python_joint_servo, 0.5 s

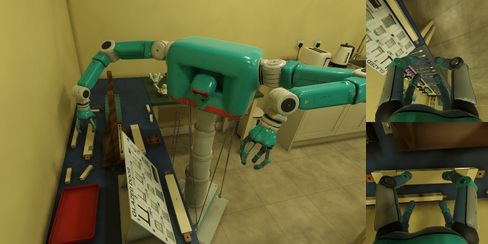R joints 14 83 -47 88 86 -55 10, 328 -581 850, 3 3 -100, 100 -7 2, 80, tips 0 -47 123, 46 0 123, 0 47 123, -47 0 123. L joints 80 88 -77 129 88 -63 32, 410 301 1108, 29 -15 -95, -83 45 -33, 42, tips 0 27 123, 27 0 123, 0 -28 123, -28 0 123. Torso joints 555. Base. Camera 992 320 1585, -76 -35 -55, -46 88 7
right.servo_j([0.248, 1.452, -0.815, 1.531, 1.500, -0.958, 0.177])
right.gripper.move(0.080)
right.move_thumb(0.000, -0.047, 0.123)
right.move_index(0.046, 0.000, 0.123)
right.move_middle(0.000, 0.047, 0.123)
right.move_ring(-0.047, 0.000, 0.123)
left.servo_j([1.393, 1.541, -1.352, 2.247, 1.540, -1.105, 0.555])
left.gripper.move(0.042)
left.move_thumb(0.000, 0.027, 0.123)
left.move_index(0.027, 0.000, 0.123)
left.move_middle(0.000, -0.028, 0.123)
left.move_ring(-0.028, 0.000, 0.123)
torso.move(0.555)
base.move(0.000, 0.000, 0.000)

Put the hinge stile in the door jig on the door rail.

right.servo_j([0.277, 1.402, -0.846, 1.493, 1.437, -0.991, 0.172])
right.gripper.move(0.081)
right.move_ring(-0.048, 0.000, 0.123)
left.move_thumb(0.000, 0.028, 0.123)
left.move_index(0.028, 0.000, 0.123)
left.move_ring(-0.029, 0.000, 0.123)
